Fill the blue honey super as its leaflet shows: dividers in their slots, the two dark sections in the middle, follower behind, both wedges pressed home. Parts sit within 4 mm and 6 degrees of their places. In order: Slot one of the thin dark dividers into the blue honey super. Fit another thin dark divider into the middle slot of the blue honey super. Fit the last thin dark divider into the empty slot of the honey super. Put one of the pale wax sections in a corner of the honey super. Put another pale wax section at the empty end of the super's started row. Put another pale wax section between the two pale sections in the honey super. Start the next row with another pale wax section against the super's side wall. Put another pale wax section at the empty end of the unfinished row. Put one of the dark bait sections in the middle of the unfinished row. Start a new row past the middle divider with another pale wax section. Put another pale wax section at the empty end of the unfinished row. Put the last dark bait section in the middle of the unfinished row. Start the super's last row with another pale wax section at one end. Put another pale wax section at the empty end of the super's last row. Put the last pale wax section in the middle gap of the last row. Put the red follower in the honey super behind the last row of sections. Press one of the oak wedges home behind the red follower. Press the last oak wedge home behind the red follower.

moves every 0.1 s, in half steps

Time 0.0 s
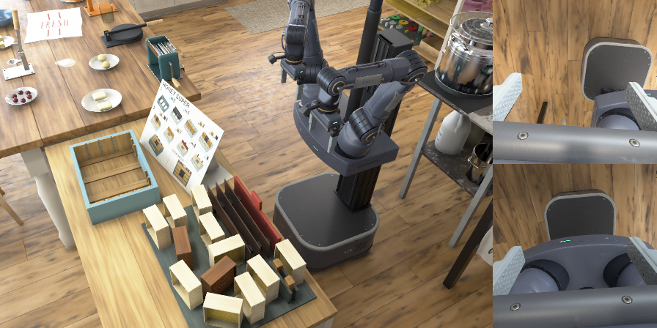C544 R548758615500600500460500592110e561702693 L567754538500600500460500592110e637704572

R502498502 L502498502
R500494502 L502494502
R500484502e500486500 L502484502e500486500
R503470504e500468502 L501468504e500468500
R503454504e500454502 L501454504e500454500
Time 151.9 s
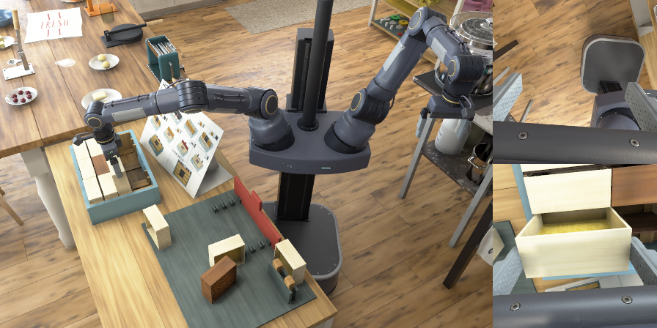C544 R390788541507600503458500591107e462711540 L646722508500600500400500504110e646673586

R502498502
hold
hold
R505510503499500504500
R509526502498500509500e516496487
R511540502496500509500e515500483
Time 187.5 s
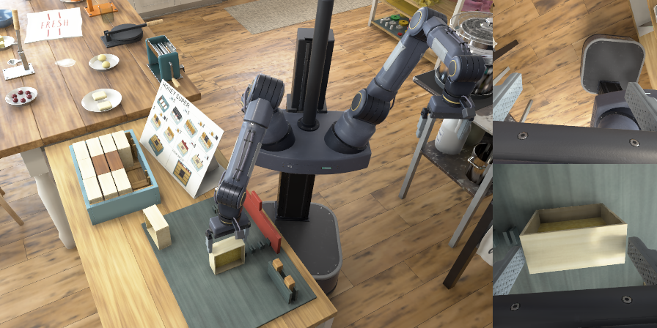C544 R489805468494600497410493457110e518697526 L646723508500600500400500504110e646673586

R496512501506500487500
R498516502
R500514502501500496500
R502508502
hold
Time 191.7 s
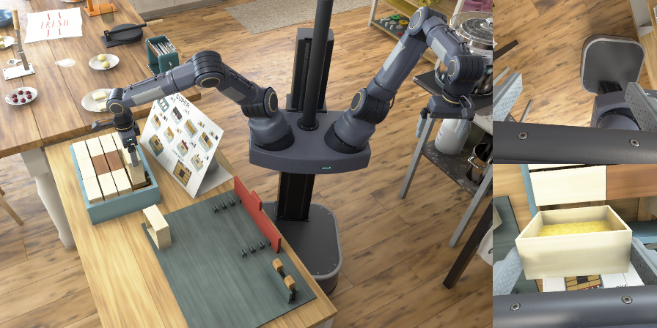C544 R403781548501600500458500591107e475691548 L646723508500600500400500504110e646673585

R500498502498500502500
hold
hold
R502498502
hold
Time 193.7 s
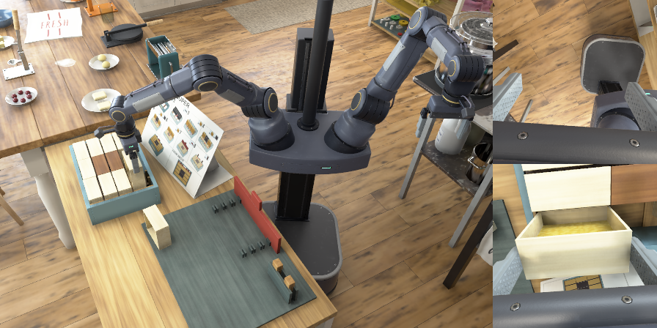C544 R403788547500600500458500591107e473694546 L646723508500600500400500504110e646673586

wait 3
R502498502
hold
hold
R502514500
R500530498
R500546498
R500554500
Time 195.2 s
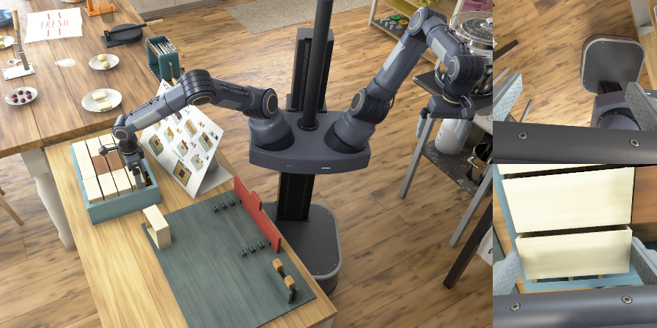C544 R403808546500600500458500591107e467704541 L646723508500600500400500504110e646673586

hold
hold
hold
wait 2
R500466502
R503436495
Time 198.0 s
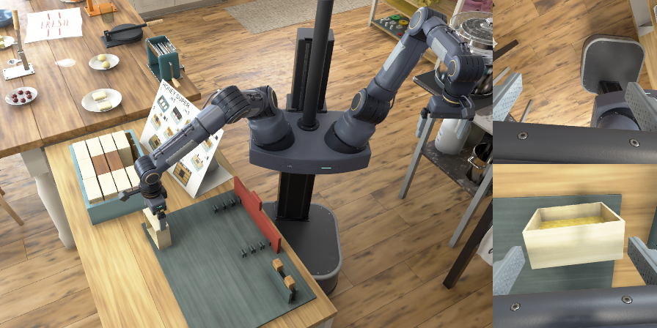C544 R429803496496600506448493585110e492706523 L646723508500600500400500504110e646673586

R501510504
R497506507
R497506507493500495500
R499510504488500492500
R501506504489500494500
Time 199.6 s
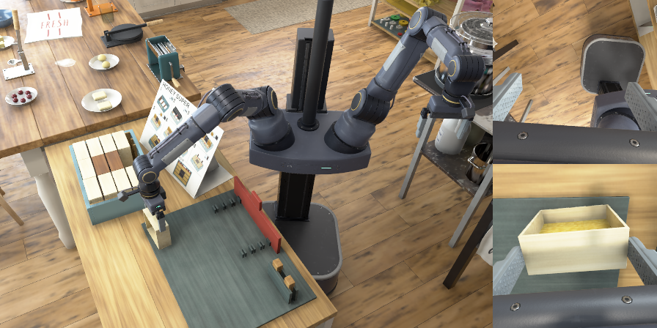C544 R428806497500600500447500585107e488705525 L646723508500600500400500504110e646673586

R495438515500502500500
R483420538
R471422562502504500500
R463426578
R462426582502504500500
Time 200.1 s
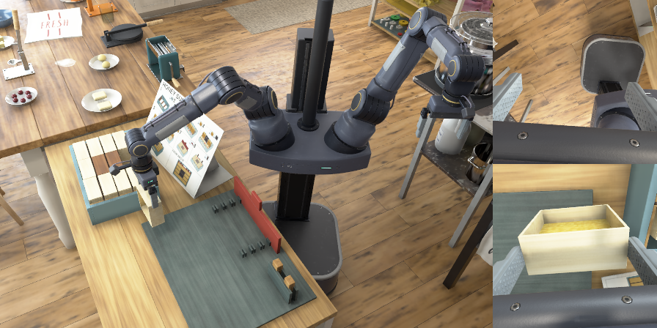C544 R422787509500600500449500586107e489696533 L646723508500600500400500504110e646673586

R462428580
R460428583502504502500
R459436585502504502500e487474539
R457444589502504502500e484480535
R454458594500504500500e476486535
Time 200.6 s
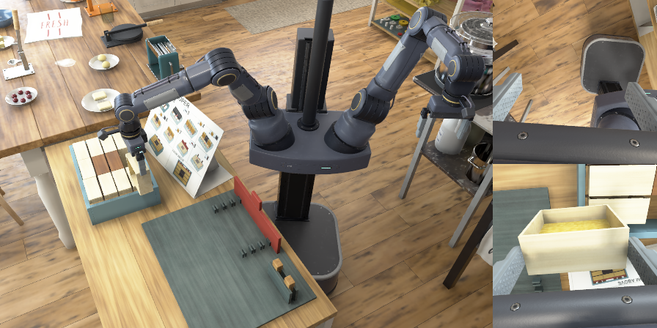C544 R412771531499600502452498588107e485688545 L646723508500600500400500504110e646673586

R453474598500504500500e470494534
R452490602502506502500e465502529
R452502602502506502500e462508523
R452514602e455514518
R451520598500504502500
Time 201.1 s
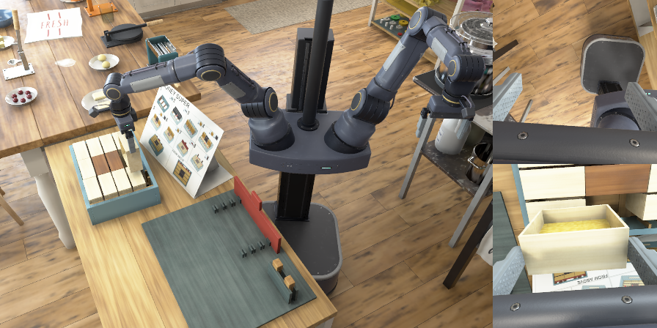C544 R400771557499600502456498590107e476688552 L646722508500600500400500504110e646673585

R456524593502504502500
R464522580502504502500
R476524555
R485524531
R496518511
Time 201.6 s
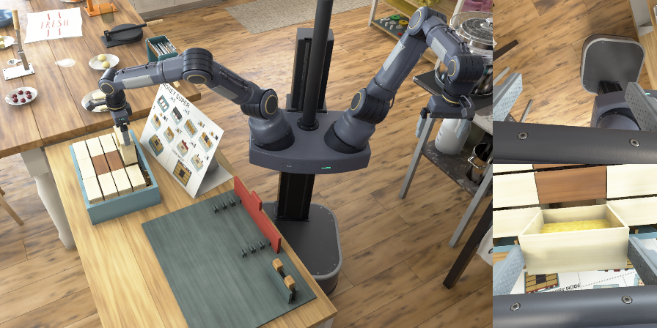C544 R392777571499600503458496590107e466693555 L646722508500600500400500504110e646673585

hold
hold
hold
R502500502
R502504502
R502508500
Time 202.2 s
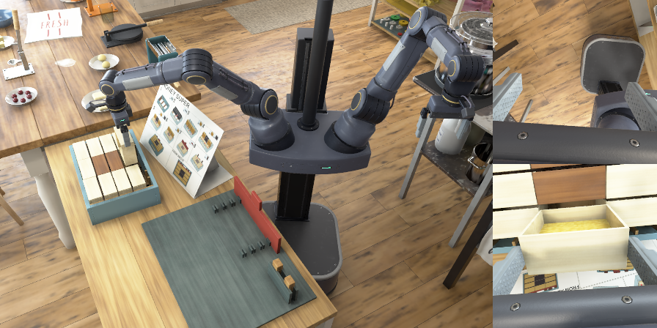C544 R393779571499600504458496590107e466694555 L646723508500600500400500504110e646673585

R502508500
R504508497
R502508500498500500500
R500508502496500499500
R499508506
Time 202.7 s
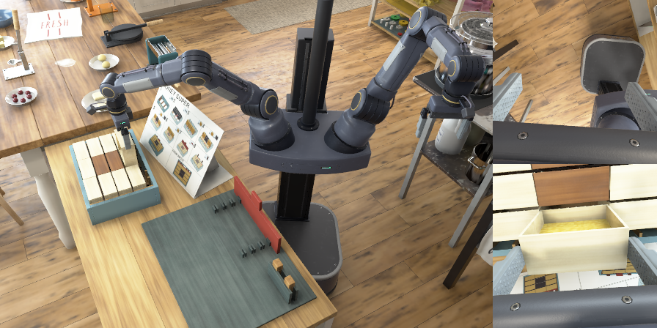C544 R393781571499600502458497591107e465695555 L646723508500600500400500504110e646673585

R501510506
R501510506498500500500
R501510504496500499500
R501510504
R501510504
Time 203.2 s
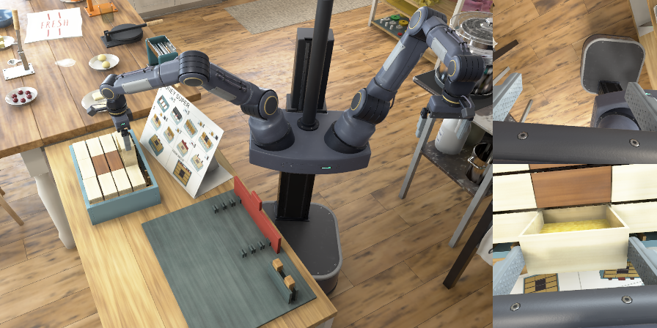C544 R392784571500600500458500591107e463696556 L646723508500600500400500504110e646673585

R501510504
R500510502
R500508502
hold
hold
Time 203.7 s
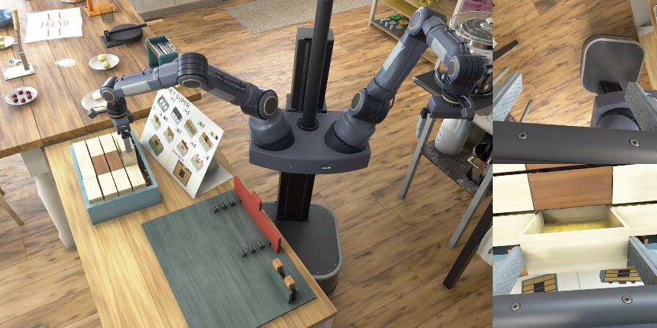C544 R392787572500600500458500591107e462697555 L646723508500600500400500504110e646673585

R502498502
hold
R500506502
R500520500
R498534500e488522488
R498544500
R498552502
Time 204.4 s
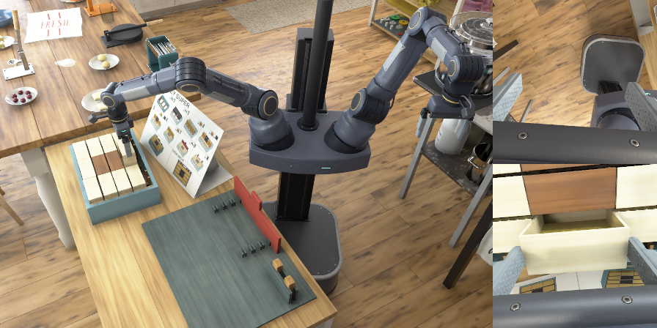C544 R392793571500600500458500591107e460701553 L646723508500600500400500504110e646673585

R502556502
R502550502
R502542502
R502526502500500500510
hold
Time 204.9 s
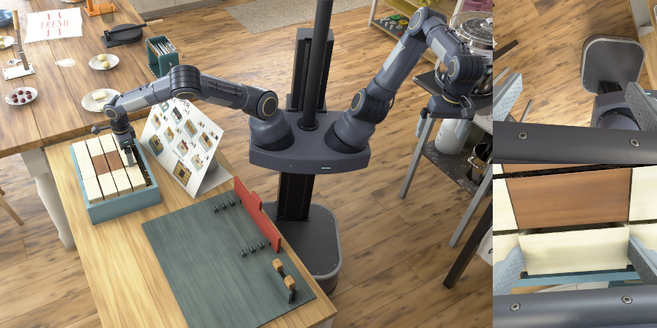C544 R392805571500600500458500591107e456706552 L646722508500600500400500504110e646673585

hold
hold
hold
hold
hold
R500470502
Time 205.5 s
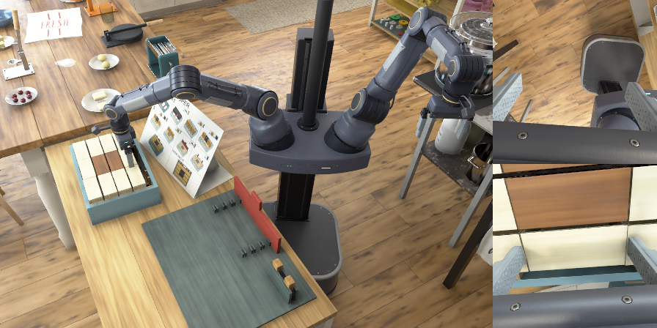C544 R392805571500600500458500591110e456706552 L646723508500600500400500504110e646673585

R506440499
R530432488500500500500
R564450474e557446492
R587472464502500498500
R600488457503498495468
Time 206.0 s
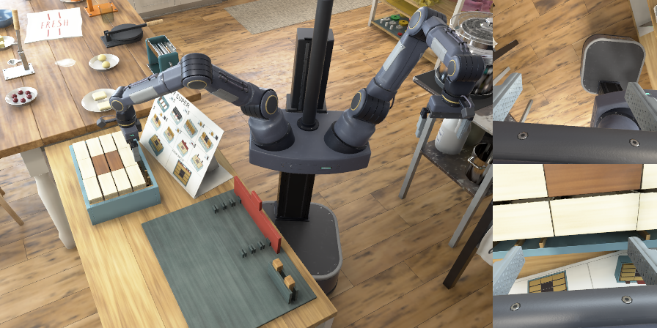C544 R402793566500600500458500591110e468695552 L646723508500600500400500504110e646673585

R606496456
R604496457501500496500
R604496457501500494500e567462500
R604498457503498493500
R606498456
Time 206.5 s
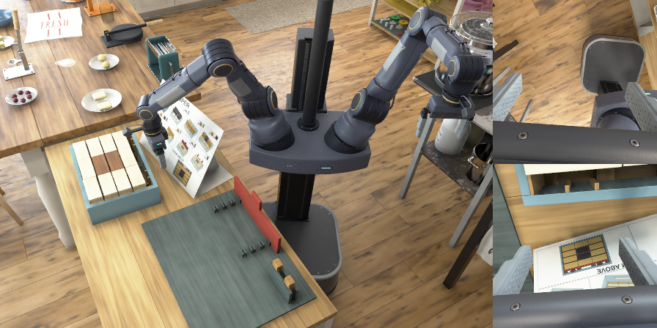C544 R426792556504600502457500590092e485683552 L646723508500600500400500504110e646673585

R606498456501498496500
R604496457501500496500e567476502
R604496457503500495500e569482498
R605496454503498495500e571486497
R602498457501498494500e567490502
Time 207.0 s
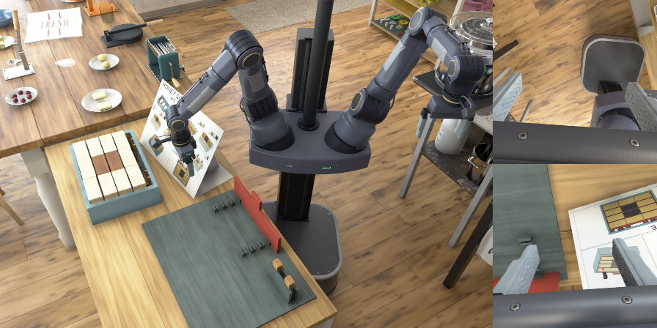C544 R455792543507600505456499590078e503677553 L646723508500600500400500504110e646673585

R604498457
R604498457501500496500
R604496457501498496500
R604498455503498493500
R604498455
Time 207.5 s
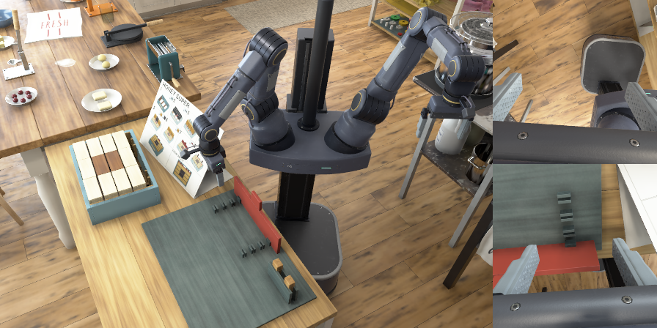C544 R481791531511599506455499589078e521676553 L646723508500600500400500504110e646673585

R602498457501498496500e567506502
R602496459501498496500
R604496457501498494500
R596498458
R581500465501500496500
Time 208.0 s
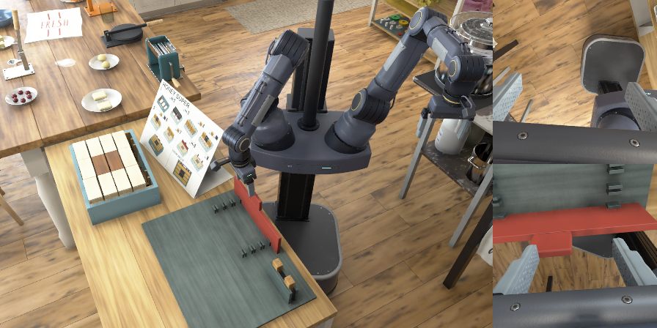C544 R507791519514599508454500589078e537678554 L646723508500600500400500504110e646673586

R556510475
R528518489
R509516496
R502506500
hold
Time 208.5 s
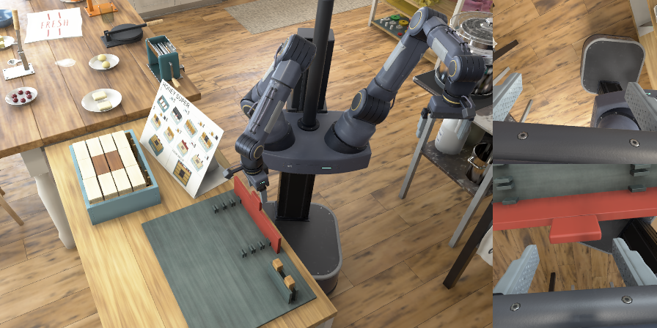C544 R515794515515599508454499589078e541680552 L646723508500600500400500504110e646673586

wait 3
R496500503
hold
R496500503
hold
hold
R498508502e504506491
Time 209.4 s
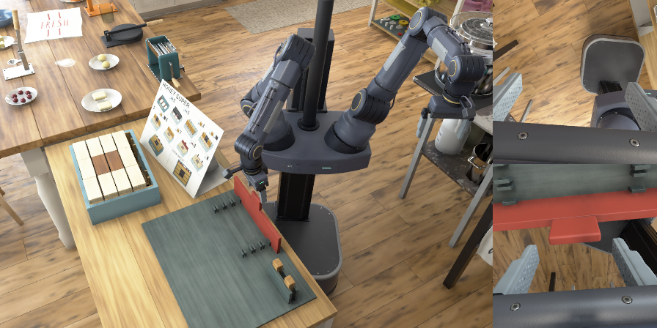C544 R515794515515599508454500589078e541680552 L646723508500600500400500504110e646673586

R498518502e503510483
R498530502e499514474
R498534502e495514472
R498530502e495514474
R498522502e496510480
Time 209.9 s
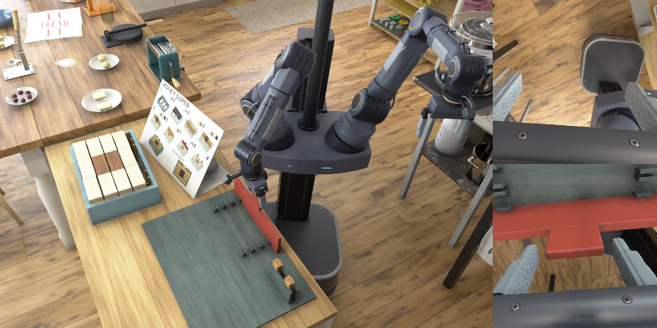C544 R515801515515599508454499589078e541683547 L646723508500600500400500504110e646673586

R498512502e496506489
Re497504496
hold
R500498502500500498472
hold
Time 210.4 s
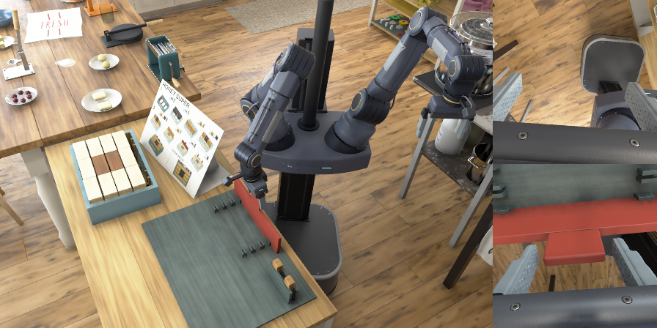C544 R515803515515598508454500589078e540684545 L646723508500600500400500504110e646673586

hold
hold
hold
hold
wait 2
R498468502
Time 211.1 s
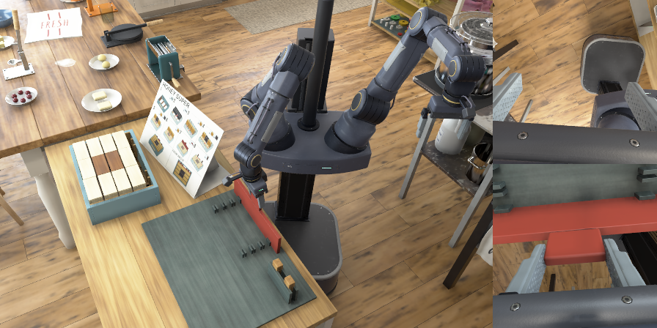C544 R515802515516598508454500589059e540684545 L646723508500600500400500504110e646673586

R496434501
R489404498e508466566
R477398496e501472559
R446410485
R419434478
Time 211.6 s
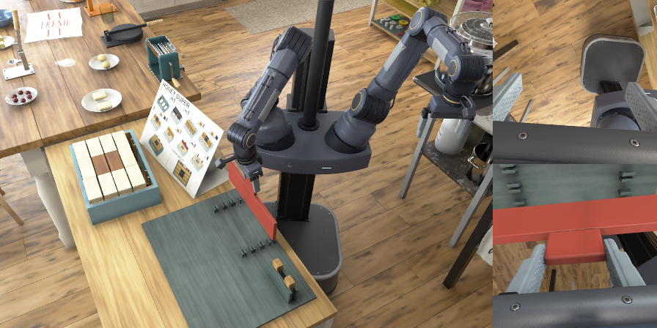C544 R508780513516598508454500589059e539677558 L647723508500600500400500504110e646673586

R400458474
R389470473
R389478480
R386478490500502502500e444514459
R387480506e445512467
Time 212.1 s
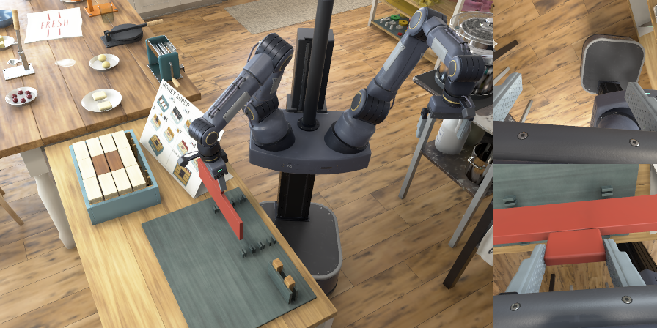C544 R480773508516598509454499589059e524678549 L646723508500600500400500504110e646673586

R390484522e443508478
R394488542498502500500e439504491
R403492556
R409494570500502502500
R412496577
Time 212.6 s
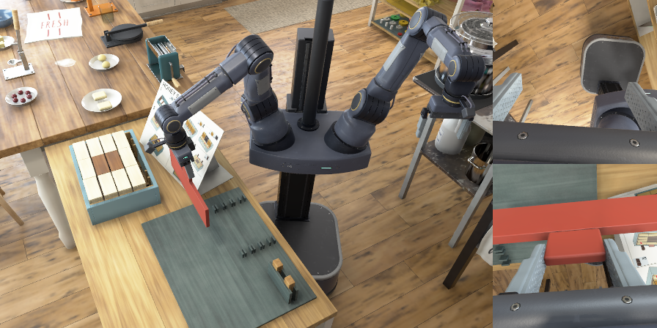C544 R454771521515598508455499590059e509679548 L646723508500600500400500504110e646673586

R417498580500502500500
R417498582500502500500
R417498582
R417498582e447512501
R419498582502502502500
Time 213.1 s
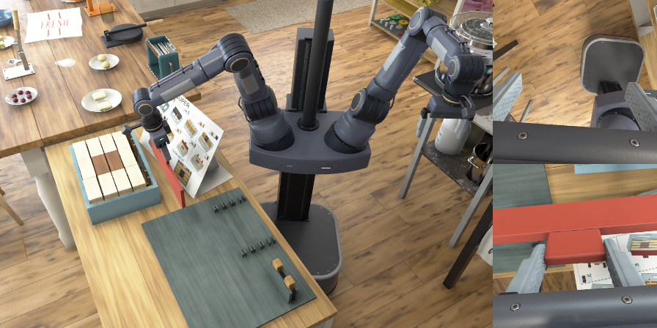C544 R433771542516598508456499590059e495680552 L646722508500600500400500504110e646673586

R419498580
R419498582
R419498582500502500500
R417498582
R419498580
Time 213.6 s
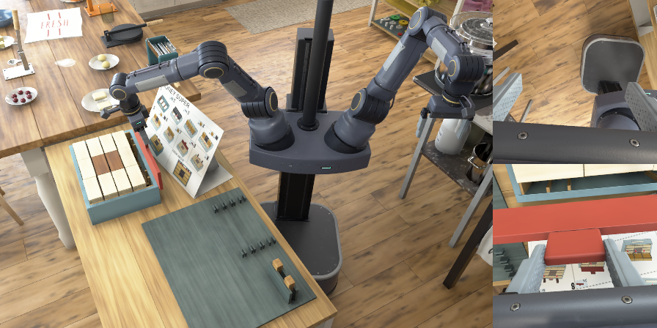C544 R414771561516598509458499591059e478686553 L646723508500600500400500504110e646673586

R426500575500502502500
R433500569e440542505
R454510547
R474518527
R492514512
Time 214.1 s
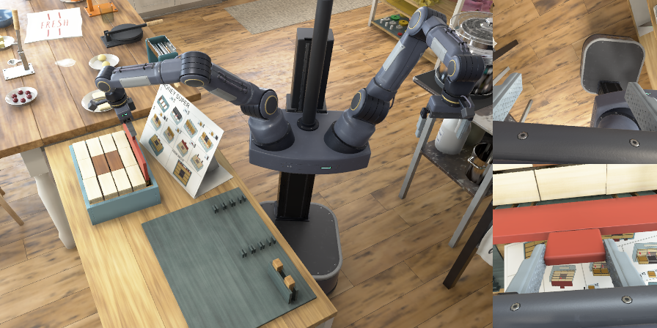C544 R400774575516598509458498591059e465695554 L646722508500600500400500504110e646673585

hold
hold
hold
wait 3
R504496501
hold
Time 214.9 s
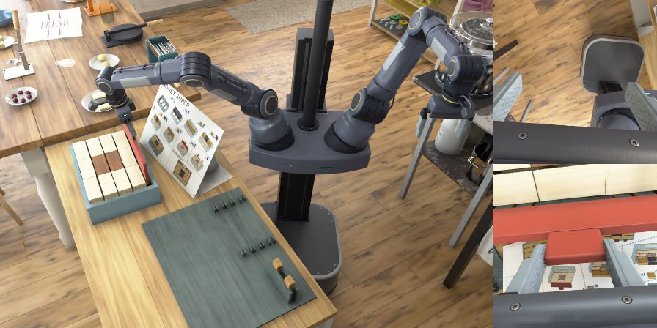C544 R400774575515598509458498591059e465696554 L646722508500600500400500504110e646673585

hold
hold
R502500502
R502504502
R502510502
R500510502
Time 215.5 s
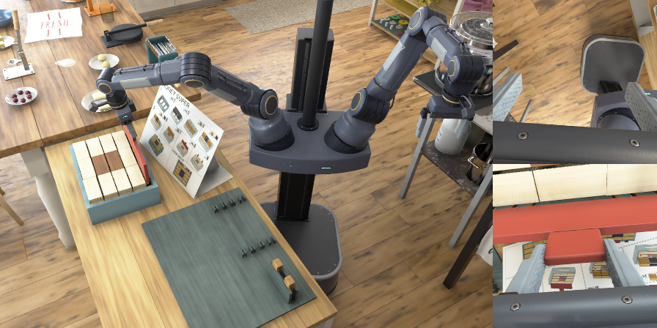C544 R400776575515598509458498591059e465696554 L646723508500600500400500504110e646673585

R500510502
R500508502
R502510502
R502510502
R500510500
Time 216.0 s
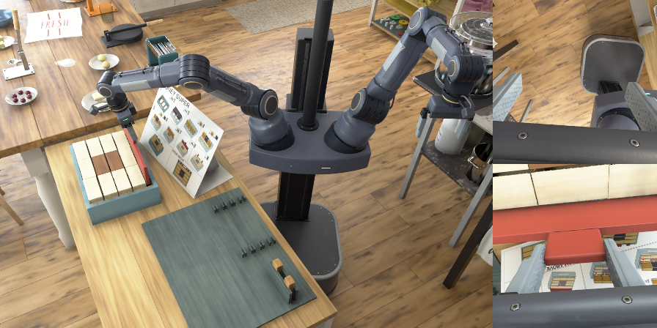C544 R400779575515598509458498591059e464697553 L646723508500600500400500504110e646673585

R500508500
R500508500
R504508499
R504508499
R502508500
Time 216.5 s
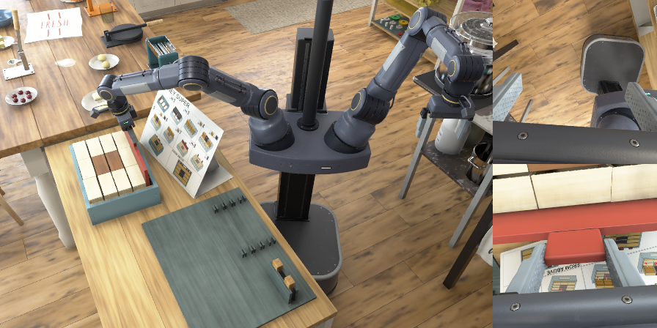C544 R400782574515598509458498591059e463698553 L646723508500600500400500504110e646673585

R500508502500500498500
R501504504
hold
hold
R500512502498500500500
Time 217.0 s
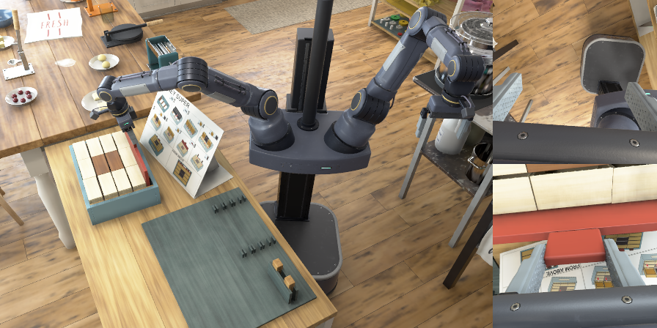C544 R400783574516598509458499591059e462699552 L646723508500600500400500504110e646673585

R498528502
R498546502
R498552502
R501558504
R501556504e482532489
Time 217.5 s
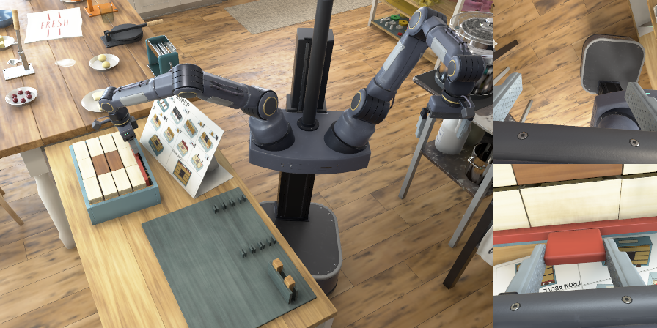C544 R399796575516598508458499591059e458704551 L646722508500600500400500504110e646673585

R500548502498500500500e484530489
R500536502498500500519
R502518502
hold
R502496502
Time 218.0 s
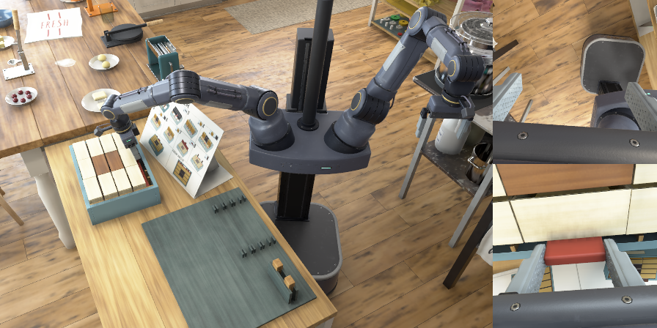C544 R399803575516598507458500591063e456709550 L646723508500600500400500504110e646673585

hold
hold
hold
hold
R502466502
R506438499
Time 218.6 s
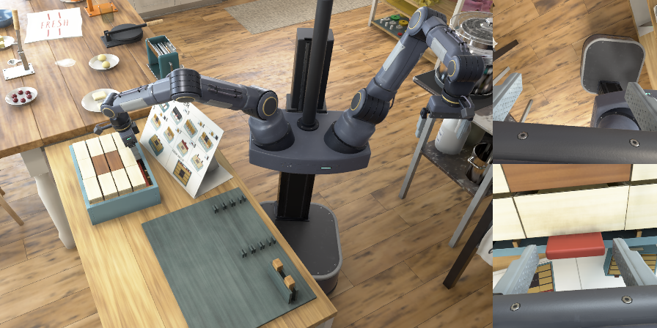C544 R399799575516598507458500591078e457708550 L646722508500600500400500504110e646673585

R527436479
R551458454500500502500
R569482434
R578496429498498502463
R582504426e569464477
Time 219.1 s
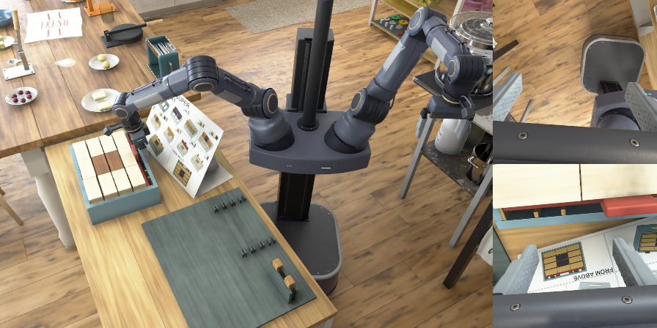C544 R414792561514599507458500591077e470695548 L646723508500600500400500504110e646673585

R584506426498500502500e569468477
R585506421498500502500e567472480
R582506424e565474486
R584506424498498502500e565478486
R582506426498498502500e563482487
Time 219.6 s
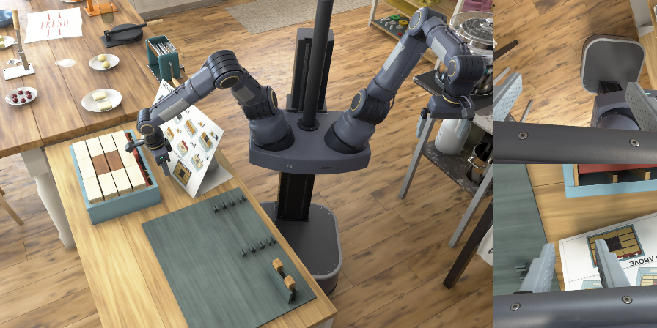C544 R435794540512599506457499590041e487688543 L646722508500600500400500504110e646673585

R586504423e564486484
R584506424498500502500e562492485
R583506422e564496482
R582506424496498503500e562498483
R584506424
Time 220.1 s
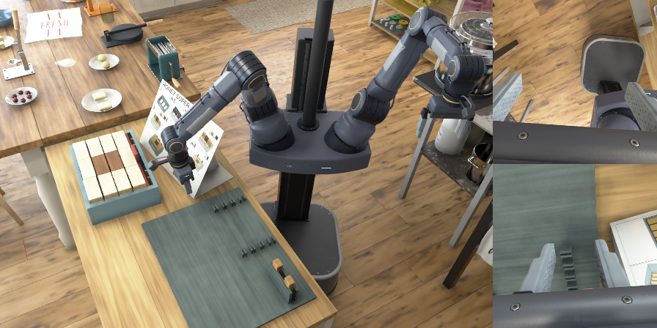C544 R456796520509599505456500590041e504686538 L646723508500600500400500504110e646673586

R584506424
R582506424498500502500
R583506422
R584506424496498503500
R582506424496498503500e562522481
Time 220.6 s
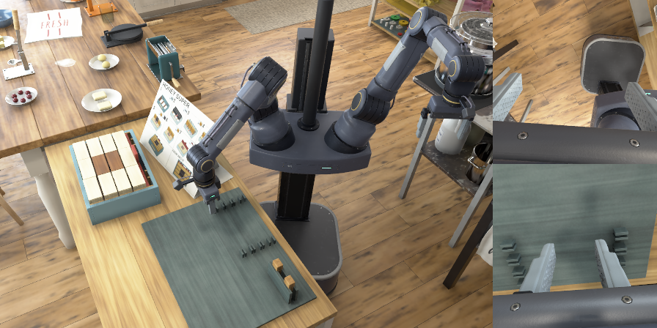C544 R477798500507600504456500590041e519688534 L646723508500600500400500504110e646673586

R580506424
R582506424498500502500
R580506424498500502500
R582506424
R580506426496498503500
